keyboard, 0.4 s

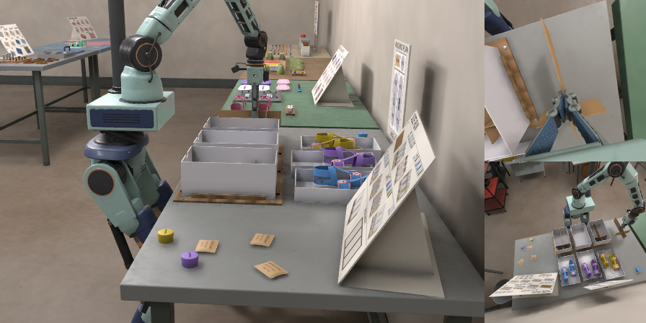R 51 440 2103, 0 100 1, 8 -1 100, 1. Base. Camera 524, 0 29 96, 100 0 0

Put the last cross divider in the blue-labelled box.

> a5 r73 s44 j1 x1
